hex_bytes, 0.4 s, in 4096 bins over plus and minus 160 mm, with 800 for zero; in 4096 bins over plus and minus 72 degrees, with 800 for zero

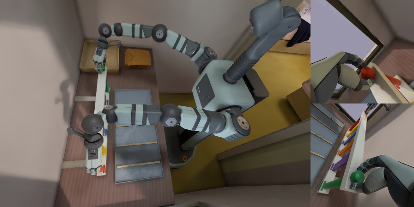R -190 671 619, 0 100 -1, -29 -1 -96, 32, tips 12 17 104, 20 60 106, 5 62 105, -8 34 55. L -128 669 96, 0 100 0, -10 0 100, 32, tips 12 -16 104, 20 -61 105, 5 -61 105, -8 -33 55. Base. Camera 1727, 16 84 51, 98 -19 0

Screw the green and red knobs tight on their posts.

800800800800800800DA38028128017FB7D97FC8007BD8008008008008047FF7FF800800800ABB8018198027FA84480180083D800800800800800800800
